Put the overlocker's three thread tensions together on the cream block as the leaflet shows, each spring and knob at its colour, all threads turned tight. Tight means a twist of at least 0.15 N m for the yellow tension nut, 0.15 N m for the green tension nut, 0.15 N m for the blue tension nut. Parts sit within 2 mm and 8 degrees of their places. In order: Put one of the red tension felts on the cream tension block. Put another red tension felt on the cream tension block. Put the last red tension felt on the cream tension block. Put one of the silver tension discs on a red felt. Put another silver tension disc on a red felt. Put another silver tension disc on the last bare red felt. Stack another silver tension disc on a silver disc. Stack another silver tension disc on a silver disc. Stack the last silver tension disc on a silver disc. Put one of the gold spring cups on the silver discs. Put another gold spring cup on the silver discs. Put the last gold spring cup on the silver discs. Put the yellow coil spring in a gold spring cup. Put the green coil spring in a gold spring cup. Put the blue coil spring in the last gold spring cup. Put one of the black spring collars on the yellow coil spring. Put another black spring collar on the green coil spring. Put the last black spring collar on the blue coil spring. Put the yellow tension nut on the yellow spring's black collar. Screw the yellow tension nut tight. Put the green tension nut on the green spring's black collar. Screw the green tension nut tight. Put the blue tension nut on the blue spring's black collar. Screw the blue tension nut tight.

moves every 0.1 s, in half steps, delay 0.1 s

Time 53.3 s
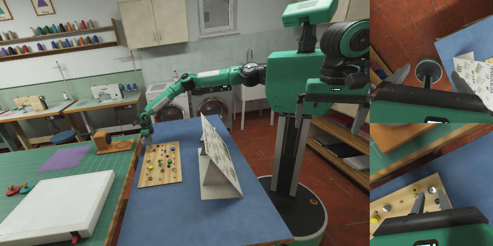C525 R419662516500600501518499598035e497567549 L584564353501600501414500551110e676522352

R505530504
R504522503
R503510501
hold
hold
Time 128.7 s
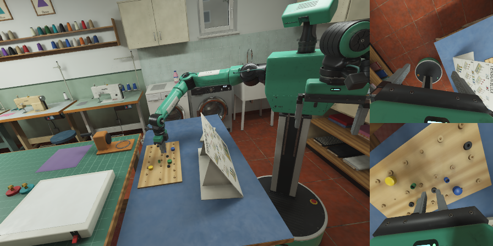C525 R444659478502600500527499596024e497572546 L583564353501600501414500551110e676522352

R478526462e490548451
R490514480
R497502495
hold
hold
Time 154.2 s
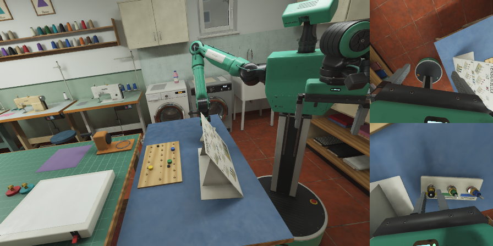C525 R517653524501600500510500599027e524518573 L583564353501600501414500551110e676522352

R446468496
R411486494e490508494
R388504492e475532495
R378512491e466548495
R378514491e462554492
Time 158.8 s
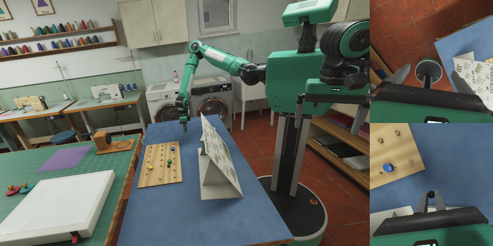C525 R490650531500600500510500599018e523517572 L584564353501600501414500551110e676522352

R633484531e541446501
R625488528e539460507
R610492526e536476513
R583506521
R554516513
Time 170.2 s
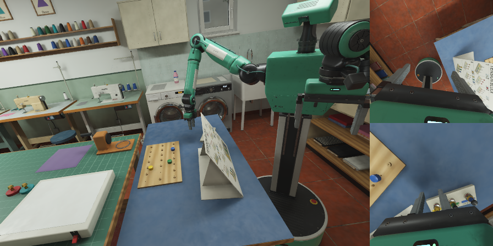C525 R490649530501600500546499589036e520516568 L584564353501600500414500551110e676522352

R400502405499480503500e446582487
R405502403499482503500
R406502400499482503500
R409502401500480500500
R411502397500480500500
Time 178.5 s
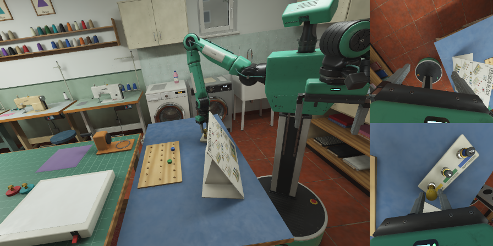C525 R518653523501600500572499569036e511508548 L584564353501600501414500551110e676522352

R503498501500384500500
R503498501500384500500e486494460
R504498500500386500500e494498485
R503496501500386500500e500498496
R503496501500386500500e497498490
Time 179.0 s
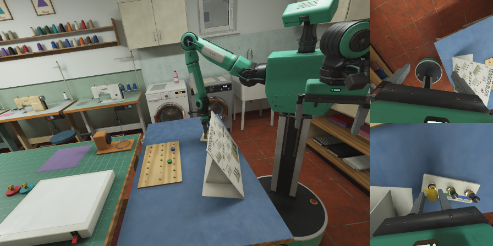C525 R518653523501600500476500597036e509506540 L584564353501600501414500551110e676522352

R503496501500384500500e496498488
R503498501500384500500e496500493
R501498502500386500500e498502496
R501498502500394500500e498500496
R503498501501430502500
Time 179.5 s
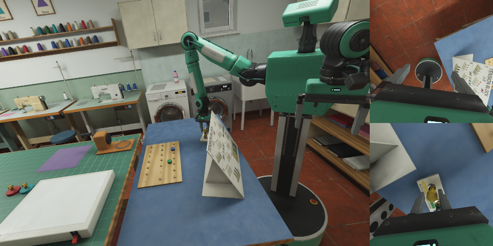C525 R518653523501600500405501530036e509506540 L584564353501600501414500551110e676522352

hold
R503498501500496500500
hold
hold
R504498503500500500464
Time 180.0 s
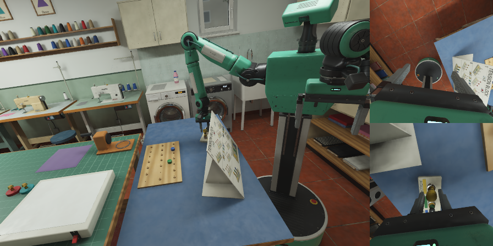C525 R518653523501600500402501518036e509506539 L584564353501600501414500551110e676522352

hold
hold
R503498501
R503498501500508500500
R503498501500546500500
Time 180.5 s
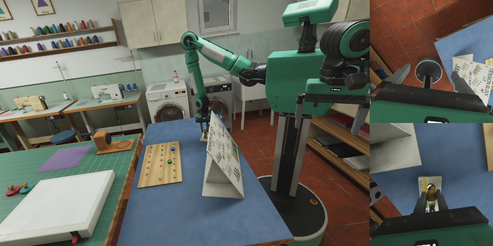C525 R518653523501600500402501520026e509506539 L584564353501600501414500551110e676522352

R504498503501586502500
R504498503500608500500
R505498502498612501500
R505496502501612502500
R507496501500612500500
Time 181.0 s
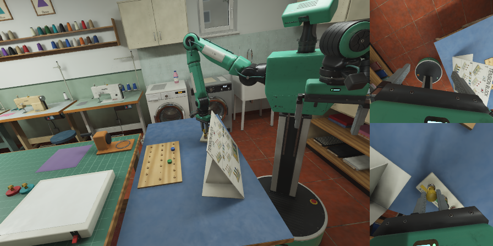C525 R517653523501600501455500589026e514509554 L583564353501600501414500551110e676522352

R507496501500612500500
R507496501498612501500
R508496498498612501500
R508496498498612501500
R508496498497612499500
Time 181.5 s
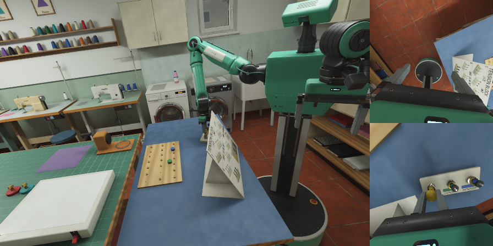C525 R517653524500600501553499585026e520515567 L584564353501600501414500551110e676522352

R505496497497604499500
R505496497498568501500
hold
hold
hold
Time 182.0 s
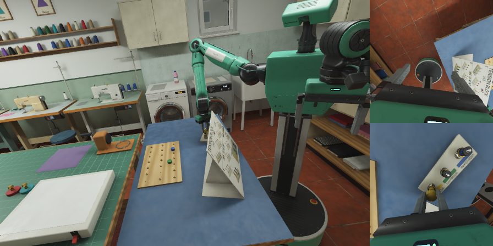C525 R517653524501600501587499549026e523517572 L584564353501600501414500551110e676522352

R504496495498546501500
R505496497498594501500
R504496495498616501500
R503496496498616501500
R503498496498618501500
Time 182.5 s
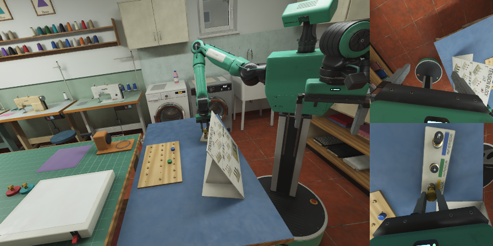C525 R518653524501600501597499476026e526521577 L584564353501600501414500551110e676522352

R503498496498620501500
R501498497498618501500
R501498497499618503500
R499498498499618503500
R499498498499618503500e521530527
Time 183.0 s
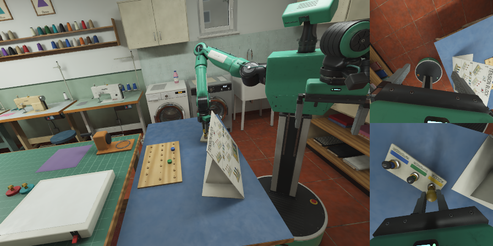C525 R518653523501600500525500403026e530527583 L584564353501600501414500551110e676522352

R500498500501620502500
R500498500500618500500
R501498502500618500500
R499498503501618502500
R501498502501618502500e517530520
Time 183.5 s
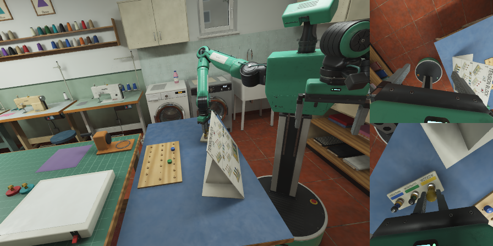C525 R518653523501600500427501432026e535533589 L584565353501600501414500551110e676522352

R502498504500610500500
R502498504500572500500
hold
hold
hold
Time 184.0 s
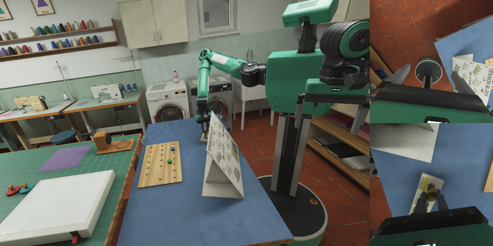C525 R518653523501600500402501478026e538537592 L584565353501600501414500551110e676522352

R503498505502500499510
hold
hold
hold
R502498499501474502500
R502496499501428502500
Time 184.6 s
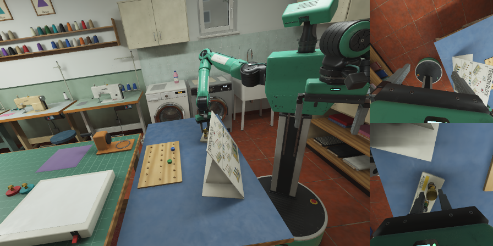C525 R518653524501600500403501477036e537537591 L584564353501600501414500551110e676522352

R503496501500396500500e483480484
R503498501500384500500
R503498501498382501500
R503498501500382500500
R503498501500384500500e483480480
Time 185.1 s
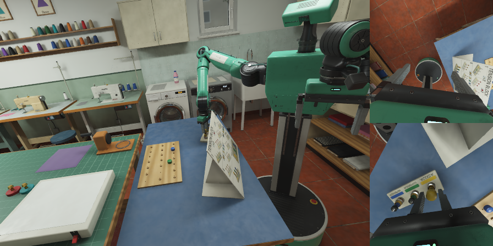C525 R518652523501600500462501408036e533530586 L584564353501600501414500551110e676522352

R502498499500384500500
R503498501500382500500
R503498501500384500500
R502498499500382500500
R502498499498384501500e483480480
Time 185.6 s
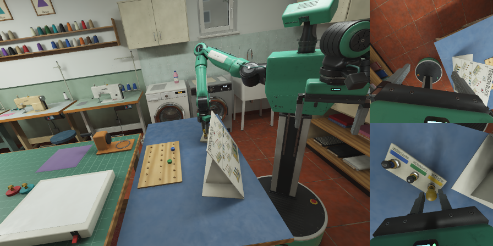C525 R518653523501600501562500421036e528524580 L584564353501600501414500551110e676522352

R503498501498382501500
R501498502500382500500
R503498501500410500500
R502498499500454500500
hold
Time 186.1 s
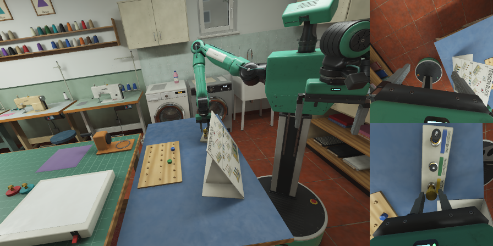C525 R518653523501600500600499503036e524519574 L584565353501600501414500551110e676522352

hold
hold
R503498501500500500464
hold
hold
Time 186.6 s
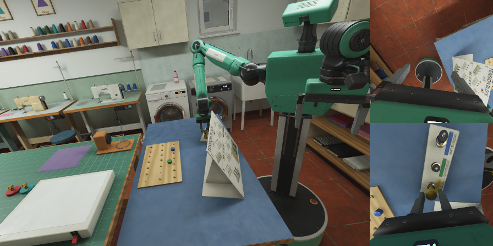C525 R518653523501600500600499505026e524519574 L584564353501600501414500551110e676522352

hold
R503498501500526500500
R503498501500572500500e514518522
R503498501500606500500
R503498501500618500500
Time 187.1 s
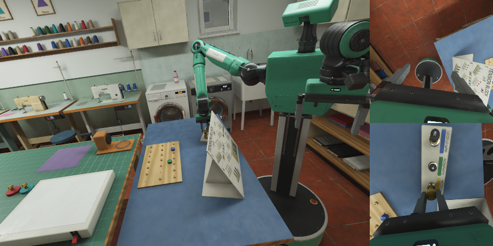C525 R518653523501600500596499472026e527522578 L584565353501600501414500551110e676522352

R503498501500620500500
R504498500500620500500
R504498500500618500500e518526527
R504498500500618500500
R504498500500618500500
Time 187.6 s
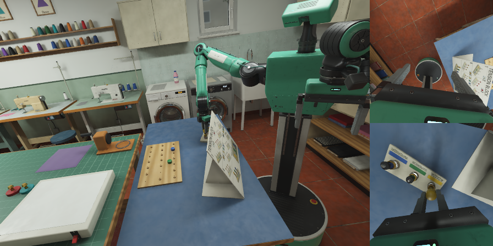C525 R517653523501600501521500402026e531528585 L584565353501600501414500551110e676523352

R504498500500618500500
R504498500500618500500e519530524
R506498499500618500500
R506498499500618500500
R506498499500618500500
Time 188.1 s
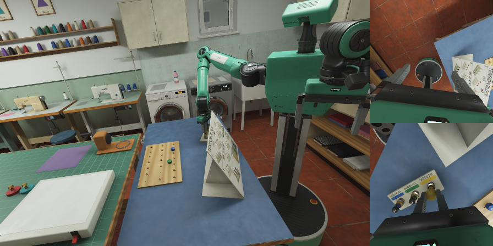C525 R517653523501600500424501435026e536535590 L584564353501600501414500551110e676523352

R505498497500594500500
R505498497500548500500
hold
hold
R504498498500500500510
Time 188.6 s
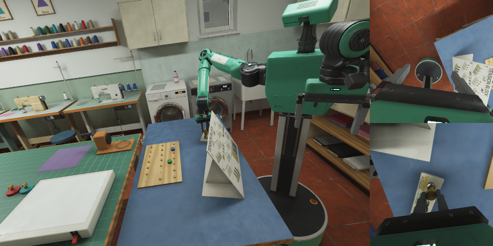C525 R517653523501600501402501483026e538537592 L584564353501600501414500551110e676523352

hold
hold
R503498501
R503498501500490500500
R503498501500452500500e494496496
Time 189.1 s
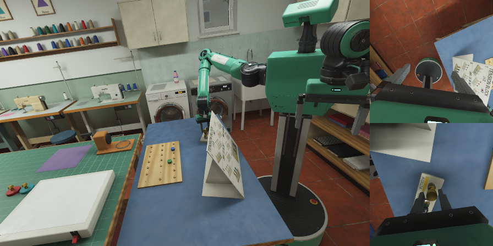C525 R518653523501600501402501482036e537537591 L584565353501600501414500551110e676523352

R503498501500408500500
R501498502500386500500
R503498501500382500500
R503498501498382501500
R503498501498380501500e484478481
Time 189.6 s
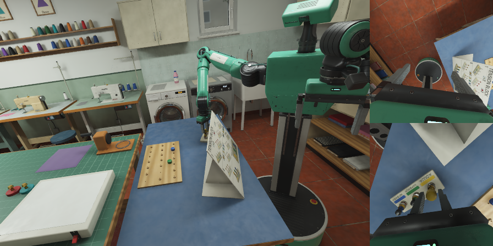C525 R518653523501600501450501414036e533531587 L584565353501600501414500551110e676522352

R501498502500382500500
R501498502500382500500
R503498501500382500500
R503498501500382500500e482482478
R502498499500382500500
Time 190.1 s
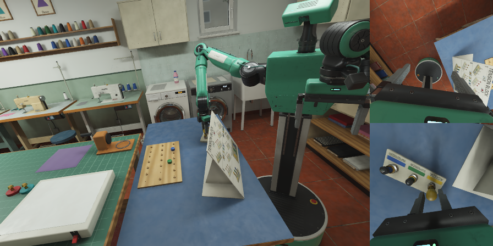C525 R518653523501600501561500421036e528525581 L584565353501600501414500551110e676522352

R503498501500382500500
R503498501500380500500
R503498501498388501500
R503498501498428501500
hold
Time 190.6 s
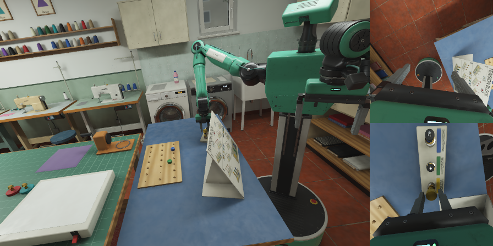C525 R518653523501600500600499500036e524520575 L584565353501600501414500551110e676522352

R503498501500496500500
hold
hold
R502498499500502500464
hold
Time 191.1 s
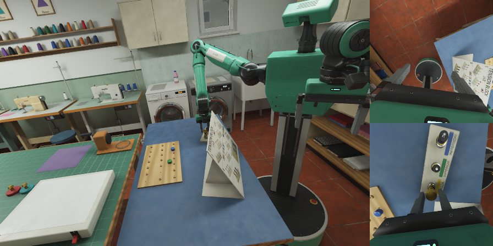C525 R518653523501600500600499504026e524520575 L584564353501600501414500551110e676522352

hold
hold
R501498502500508500500
R501498502500548500500
R503498501500590500500
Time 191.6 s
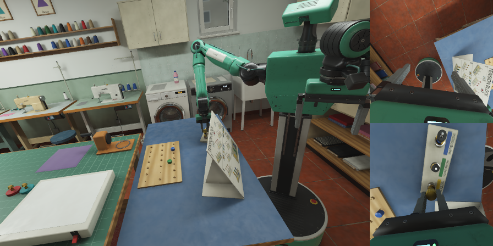C525 R518653523501600500600499491026e525520575 L584565353501600501414500551110e676522352

R503498501500614500500e520528530
R503498501500618500500
R503498501500620500500
R503498501500618500500
R503498501500618500500
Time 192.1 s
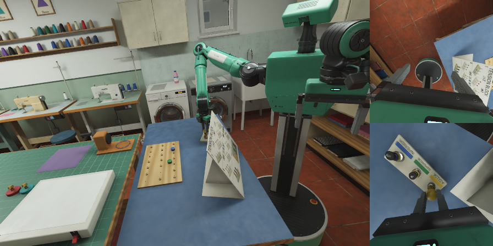C525 R518653523501600500541500409026e530526582 L584564353501600501414500551110e676522352

R503498501500620500500e517528525
R503498501500620500500
R503498501500620500500
R503498501500618500500
R504498500500618500500e517530520
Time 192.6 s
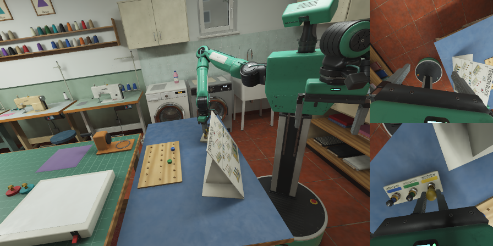C525 R517653523501600500439501421026e534532588 L584564353501600501414500551110e676522352

R504498500500618500500
R504498500500612500500
R504498500500570500500
R504498500500526500500
R504498500500504500500
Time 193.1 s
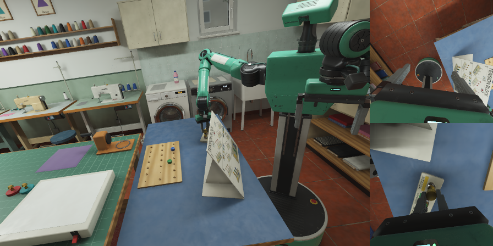C525 R517653523501600500402501483026e538537592 L584564353501600501414500551110e676522352

hold
R504498500500500500510
hold
hold
hold
R501498502500492500500
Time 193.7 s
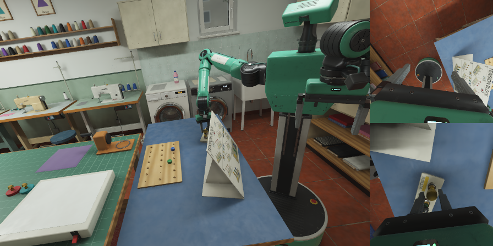C525 R518653523501600500401501483036e538537592 L584564353501600501414500551110e676522352

R501498502500452500500e492494493
R500498500500408500500
R502498499500384500500
R503498501500382500500
R503498501498382501500e484478481
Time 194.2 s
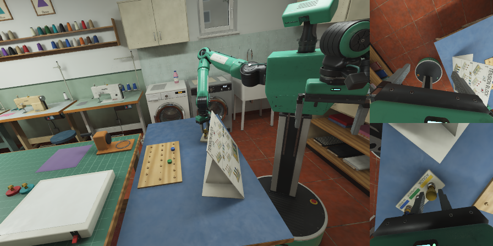C525 R517653523501600501432501426036e534532588 L584564353501600501414500551110e676522352

R501498502498382501500
R503498501501382502500
R503498501501380502500
R502498499500382500500e481478481
R501498502500382500500
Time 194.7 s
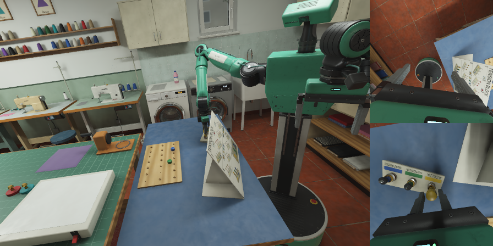C525 R518653523501600501532501405036e529526582 L584564353501600501414500551110e676522352

R503498501500380500500
R503498501500380500500
R502498499500382500500e483482475
R500498500500390500500
R503498501500428500500
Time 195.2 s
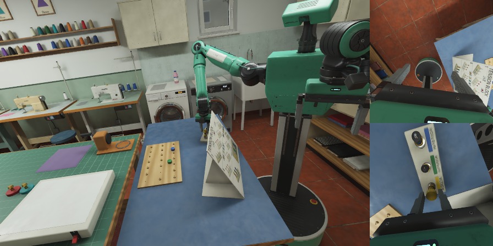C525 R517653523501600501599499483036e525521576 L584565353501600501414500551110e676523352

hold
hold
hold
R501498502500500500464
hold
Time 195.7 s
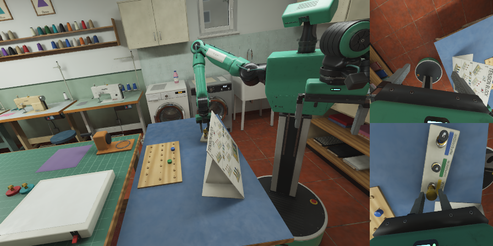C525 R517653523501600501600499505035e524520575 L584564353501600501414500551110e676522352

R503498501
hold
R500498500500526500500
R501498502498572501500
R501498502498606501500
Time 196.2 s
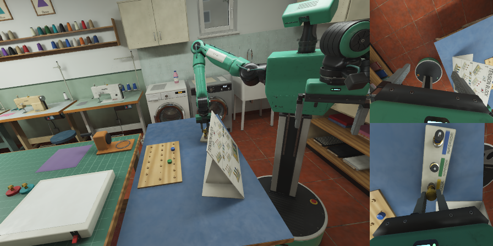C525 R518653523501600500598499482026e525521576 L584565353501600501414500551110e676523352

R501498502501618502500
R501498502501620502500
R501498502500620500500e519528528
R501498502500620500500
R501498502501620502500
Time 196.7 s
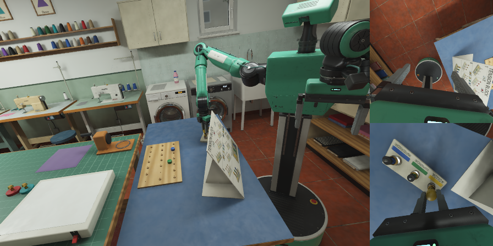C525 R518653523501600500532500405026e530527583 L584564353501600501414500551110e676522352

R501498502501620502500
R501498502500620500500e519530524
R501498502500618500500
R501498502500620500500
R501498502500620500500
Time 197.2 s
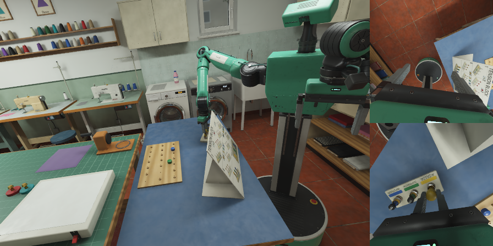C525 R518653523501600500432501427026e535533589 L584564353501600501414500551110e676522352

R503498501502620499500e517530520
R503498501502594499500
R503498501500548500500
hold
hold
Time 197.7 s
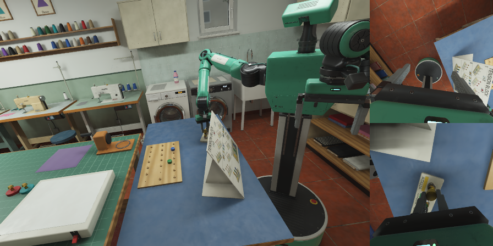C525 R517653523501600500402501483026e538538592 L584564353501600501414500551110e676522352

R503498501500500500510
hold
hold
hold
R503498501500492500500
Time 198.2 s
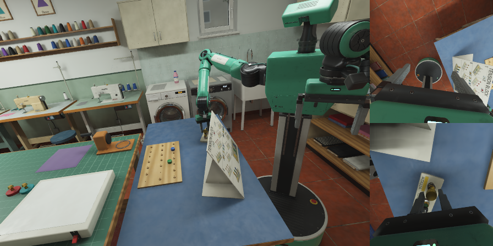C525 R517653523501600500402501483036e538538592 L584564353501600501414500551110e676523352

R503498501500452500500
R503498501500408500500
R503498501501386502500e479478481
R502498499501382502500
R502498499500382500500
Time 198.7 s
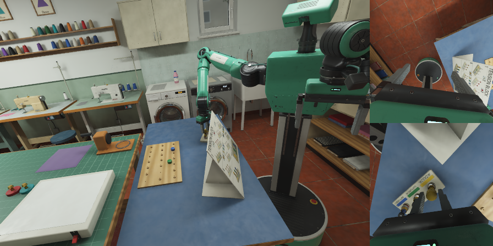C525 R517653523501600501441501419036e534533588 L584564353501600501414500551110e676522352

R503498501500382500500e480478479
R503498501500382500500
R503498501500380500500
R503498501500382500500
R503498501500384500500e483478480
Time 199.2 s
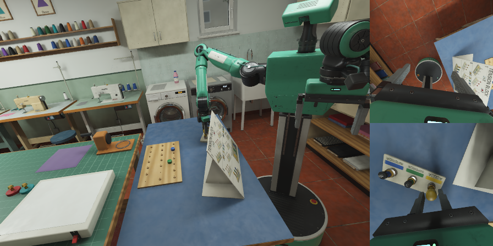C525 R518653523501600501542500409036e529526582 L584564353501600501414500551110e676522352

R503498501500382500500
R501498502500382500500
R503498501500380500500
R502498499500388500500e484484477
R503498501500428500500
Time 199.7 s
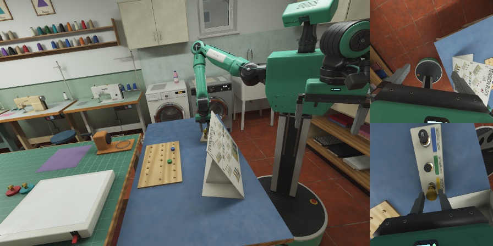C525 R518653523501600501600500492036e525521576 L584565353501600501414500551110e676522352

hold
hold
hold
R503498501500500500464
hold
